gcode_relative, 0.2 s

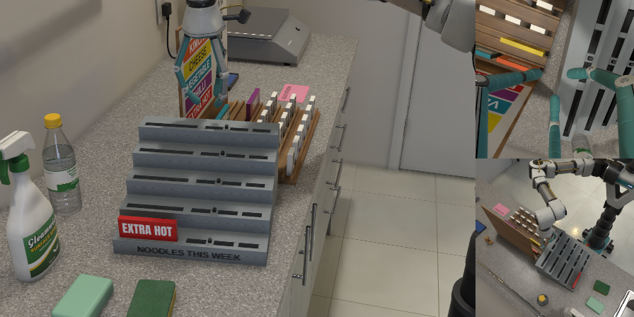R 584 -198 207, -4 -6 -100, 19 98 -7, 41, tips 0 -27 199, 23 13 200, -23 13 200. Base. Camera 227 921 728, 22 -84 -49, -97 -26 0

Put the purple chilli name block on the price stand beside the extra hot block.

G91 G1 X-3.5 Y-47.8 Z-0.6 A-0.2 B-0.3 C5.3 S40.6
